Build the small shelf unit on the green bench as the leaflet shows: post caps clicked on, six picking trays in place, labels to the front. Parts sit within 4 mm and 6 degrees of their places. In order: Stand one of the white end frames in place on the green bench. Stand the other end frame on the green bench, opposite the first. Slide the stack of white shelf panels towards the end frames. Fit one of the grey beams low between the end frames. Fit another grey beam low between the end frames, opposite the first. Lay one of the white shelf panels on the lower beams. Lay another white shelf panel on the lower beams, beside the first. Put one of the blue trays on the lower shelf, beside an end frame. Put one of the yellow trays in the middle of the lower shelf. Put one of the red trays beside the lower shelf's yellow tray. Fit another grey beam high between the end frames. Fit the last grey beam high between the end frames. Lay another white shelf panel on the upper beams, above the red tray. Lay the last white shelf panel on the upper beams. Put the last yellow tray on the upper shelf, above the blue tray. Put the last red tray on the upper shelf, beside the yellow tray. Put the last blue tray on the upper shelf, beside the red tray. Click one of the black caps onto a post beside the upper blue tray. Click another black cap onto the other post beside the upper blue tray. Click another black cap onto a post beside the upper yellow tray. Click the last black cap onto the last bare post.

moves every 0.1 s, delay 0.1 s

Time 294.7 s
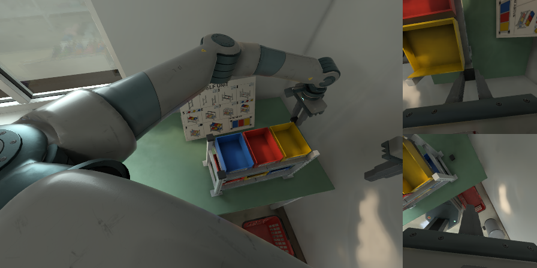C558 R631632295499600500590501456000e662554216 L603652364516599504477500597027e510567351 E527558

L498506500
L498504499
L498502499
L498500499
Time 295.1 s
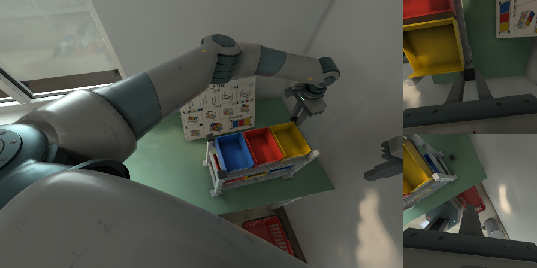C558 R631632295499600500590501456000e662554216 L603652364515599504477500597027e510567351 E527558

hold
hold
L498499499
L498498499
hold
